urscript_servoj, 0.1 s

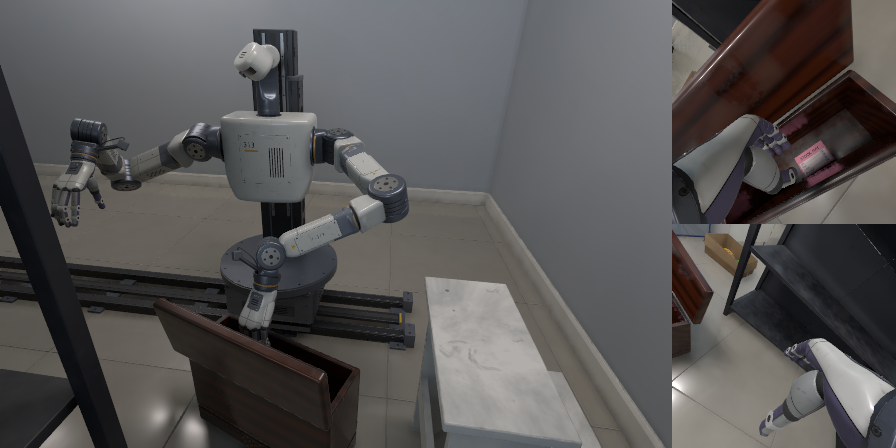R joints -21 63 52 132 74 -93 19, 374 -434 584, 0 0 -100, 100 0 0, 96, tips 15 -12 123, 21 106 124, 4 106 125, -13 107 122, -28 104 102. L joints 80 29 -105 96 63 -59 51, 525 63 339, -28 13 -95, -86 41 31, 28, tips 15 -25 124, 21 -68 126, 4 -69 126, -13 -69 121, -27 -71 109. Torso joints 217. Base. Camera 1242 286 983, -91 -5 -42, -6 100 2
servoj([-0.3593, 1.1008, 0.9147, 2.3018, 1.2949, -1.6318, 0.3338]) # right
rq_move(0) # right
set_thumb([0.015, -0.012, 0.123]) # right
set_index([0.021, 0.106, 0.124]) # right
set_middle([0.004, 0.106, 0.125]) # right
set_ring([-0.013, 0.107, 0.122]) # right
set_little([-0.028, 0.104, 0.102]) # right
servoj([1.4005, 0.4975, -1.8275, 1.6678, 1.1075, -1.0299, 0.8908]) # left
rq_move(179) # left
set_thumb([0.015, -0.025, 0.124]) # left
set_index([0.021, -0.068, 0.126]) # left
set_middle([0.004, -0.069, 0.126]) # left
set_ring([-0.013, -0.069, 0.121]) # left
set_little([-0.027, -0.071, 0.109]) # left
set_torso([0.217])
set_base([0.000, 0.000, 0.0000])

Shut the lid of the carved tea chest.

servoj([1.4311, 0.5168, -1.8021, 1.7108, 1.0915, -1.0415, 0.9114]) # left
set_middle([0.004, -0.068, 0.126]) # left
set_little([-0.028, -0.071, 0.109]) # left
set_base([0.000, 0.000, 0.0001])
